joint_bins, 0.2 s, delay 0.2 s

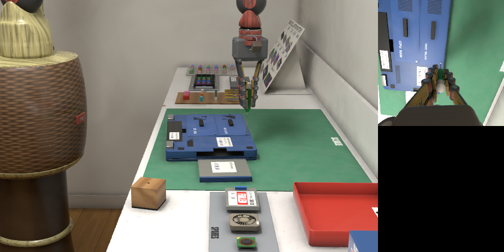R joints -1 37 27 69 0 47 -112, 718 17 134, -1 0 -100, 92 40 -1, 13. Torso joints 299. Base. Camera 939 -1522 511, -24 93 -28, 97 25 -1

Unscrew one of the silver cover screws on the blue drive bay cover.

128 126 129 129 127 127 64 0 128 128 128 128
